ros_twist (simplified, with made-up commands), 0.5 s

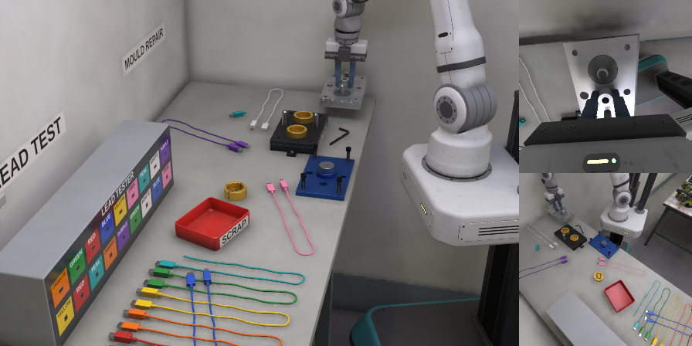R 254 -393 82, 0 1 -100, -94 34 0, 26. Camera 700 1520 881, -9 -87 -49, -99 11 -1

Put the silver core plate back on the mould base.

twist: {linear: {x: 0.096, y: 0.103, z: 0.057}, angular: {x: 0.00, y: 0.00, z: 0.00}}
gripper: {position: 0.015}
